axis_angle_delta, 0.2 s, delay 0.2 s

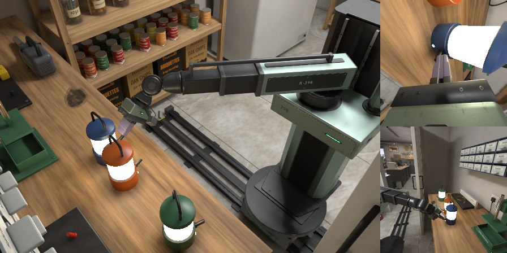R 679 -354 971, 75 0 -66, 66 0 75, 0. Camera 1003 357 1751, -46 -52 -72, -75 67 -1

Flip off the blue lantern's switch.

position: -0.3 0.0 -2.2; rotation: -0.02 1.00 0.00 10.1; gripper: 0.0
